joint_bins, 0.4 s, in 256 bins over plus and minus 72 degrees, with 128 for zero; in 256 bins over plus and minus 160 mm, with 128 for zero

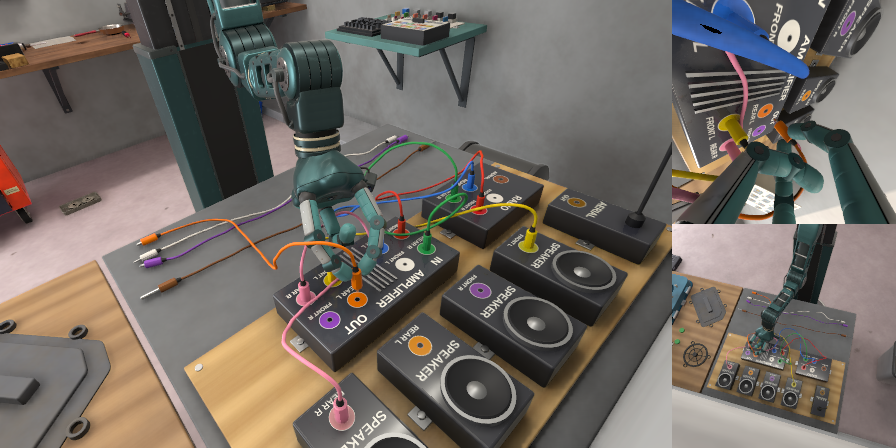R joints 13 17 88 -5 -94 5, 588 -149 102, 72 -31 -62, 60 -16 78, 21, tips 0 30 106, 12 7 151, -11 6 151. Torso joints 747. Base. Camera 851 -366 436, -63 48 -61, 65 76 -8

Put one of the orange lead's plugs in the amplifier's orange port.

128 128 127 127 129 128 11 128 128 128 128 128 128 128 128 128 128 128 128 128
